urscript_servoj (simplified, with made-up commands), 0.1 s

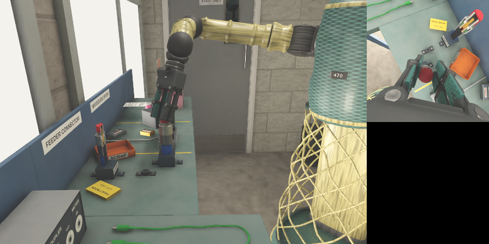R joints 105 55 73 105 80 66 46, 822 -281 184, 40 5 -92, 12 -99 0, 32. Torso joints 690. Base. Camera 1304 414 449, -60 -73 -33, -77 64 -3
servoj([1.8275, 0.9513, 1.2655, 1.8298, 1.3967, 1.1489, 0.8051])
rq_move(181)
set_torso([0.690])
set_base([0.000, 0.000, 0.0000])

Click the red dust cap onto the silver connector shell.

servoj([1.7976, 0.9445, 1.2633, 1.8181, 1.3728, 1.1239, 0.8131])
rq_move(255)
set_torso([0.688])
set_base([0.000, 0.000, 0.0001])
